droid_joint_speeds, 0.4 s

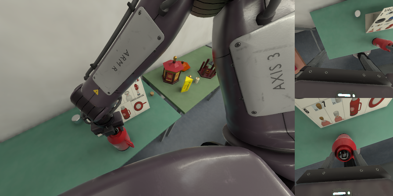R joints 142 -12 -124 114 -29 30 -147, 326 77 218, 0 0 -100, 7 -100 0, 61. L joints 10 146 -8 101 -84 55 94, 339 475 469, 0 0 -100, 0 -100 0, 110. Torso joints 775. Base. Head -18 52. Camera 126 -20 679, 58 -19 -79, -31 -95 0

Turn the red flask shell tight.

[0.00, 0.00, 0.00, 0.00, -0.01, 0.00, 0.02, 0.91, 0.00, 0.00, 0.00, 0.00, 0.00, 0.00, 0.00, 0.00, 0.000, 0.000, 0.000, 0.000, 0.00, 0.00]
